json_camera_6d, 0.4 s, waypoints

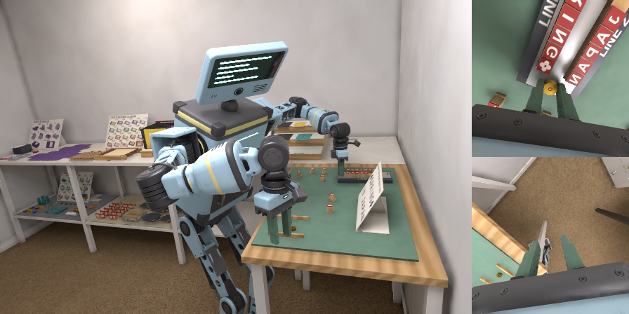R 109 188 790, 12 95 29, -74 28 -62, 36. L 515 74 1591, 11 95 28, -9 29 -95, 22. Base. Camera 633, -11 -95 -29
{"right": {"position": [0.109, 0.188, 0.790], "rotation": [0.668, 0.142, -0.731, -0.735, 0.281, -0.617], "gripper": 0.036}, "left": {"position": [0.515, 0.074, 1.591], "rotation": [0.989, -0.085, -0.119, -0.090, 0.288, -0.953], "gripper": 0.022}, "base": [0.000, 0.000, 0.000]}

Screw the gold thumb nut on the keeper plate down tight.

{"right": {"position": [0.109, 0.189, 0.790], "rotation": [0.668, 0.142, -0.731, -0.735, 0.281, -0.617], "gripper": 0.036}, "left": {"position": [0.514, 0.074, 1.590], "rotation": [0.932, -0.003, -0.363, -0.346, 0.302, -0.888], "gripper": 0.000}, "base": [0.000, 0.000, 0.000]}
